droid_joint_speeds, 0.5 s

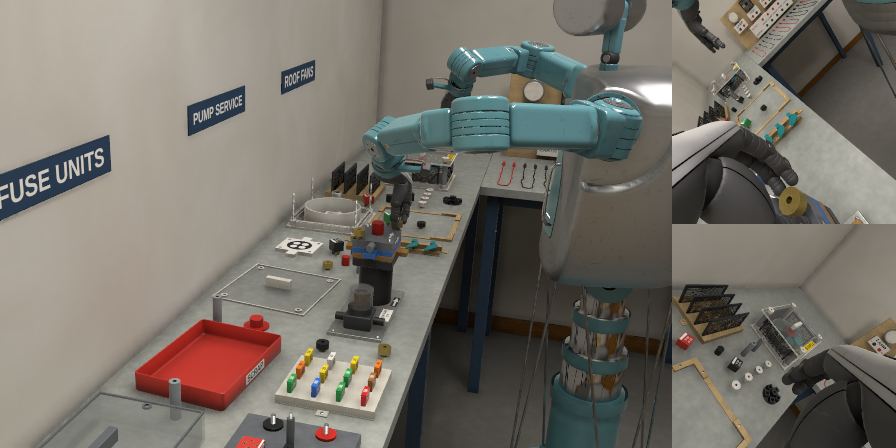R joints 111 62 -100 123 70 -115 129, 427 -361 270, 0 0 -100, 26 -97 0, 96, tips 15 -12 123, 24 105 124, 6 106 125. L joints 107 50 -114 102 126 -48 -58, 450 165 180, 0 0 -100, 2 100 0, 30, tips 15 -25 124, 24 -69 125, 7 -70 125. Torso joints 326. Base. Camera 166 1733 699, 25 -92 -32, -96 -27 4

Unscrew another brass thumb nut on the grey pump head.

[0.00, 0.00, 0.00, 0.00, 0.00, 0.00, 0.00, 0.00, 0.000, 0.000, 0.000, 0.000, 0.000, 0.000, 0.000, 0.000, 0.000, -0.19, -0.69, 0.19, -0.87, 0.14, -1.37, -1.82, 0.69, 0.000, 0.000, 0.000, 0.000, 0.000, 0.000, 0.000, 0.000, 0.000, 0.000, 0.000, 0.000, 0.000]
